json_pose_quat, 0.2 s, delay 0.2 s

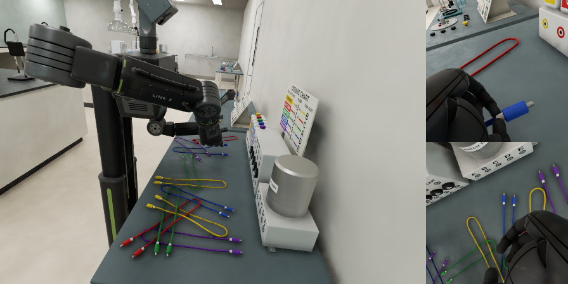R 328 -254 364, -24 92 -32, 43 -19 -88, 11, tips 14 23 91, 15 56 92, 5 37 62, -8 34 55, -18 33 50. L 391 340 41, 45 4 -89, 9 -100 0, 0, tips 14 -32 90, 16 -46 91, 5 -38 53, -9 -36 47, -18 -35 43. Base. Camera 353 -918 628, -2 91 -41, 99 6 9
{"right": {"position": [0.328, -0.254, 0.364], "rotation": [0.584, -0.772, -0.250, -0.034], "gripper": 0.011, "thumb": [0.014, 0.023, 0.091], "index": [0.015, 0.056, 0.092], "middle": [0.005, 0.037, 0.062], "ring": [-0.008, 0.034, 0.055], "little": [-0.018, 0.033, 0.050]}, "left": {"position": [0.391, 0.340, 0.041], "rotation": [0.011, -0.972, -0.041, -0.233], "gripper": 0.000, "thumb": [0.014, -0.032, 0.090], "index": [0.016, -0.046, 0.091], "middle": [0.005, -0.038, 0.053], "ring": [-0.009, -0.036, 0.047], "little": [-0.018, -0.035, 0.043]}, "base": [0.000, 0.000, 0.000]}

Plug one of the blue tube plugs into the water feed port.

{"right": {"thumb": [0.015, 0.023, 0.090], "index": [0.015, 0.055, 0.092], "ring": [-0.009, 0.034, 0.055], "little": [-0.018, 0.033, 0.051]}, "left": {"position": [0.398, 0.343, 0.058], "rotation": [0.004, -0.972, -0.043, -0.233], "thumb": [0.015, -0.036, 0.088], "index": [0.017, -0.043, 0.089], "ring": [-0.009, -0.035, 0.047]}}
